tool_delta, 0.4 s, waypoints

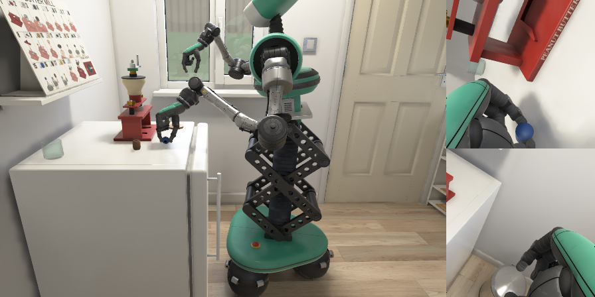R -157 148 1517, 0 99 -15, -100 0 -4, 17, tips 15 24 124, 15 70 125, 7 43 74, -10 41 66, -21 39 60. L -202 345 1027, -4 89 -45, 100 2 -5, 8, tips 15 -30 124, 16 -63 125, 7 -45 63, -10 -42 56, -22 -41 51. Base. Camera 1219, 1 35 94, 100 -2 0

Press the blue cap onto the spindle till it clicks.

R500500500500500500499t500500500i499500500m500500500r500500500l500500500 L498500499500532500492t501488497i501510497m500500500r500500500l500500500 B500500500
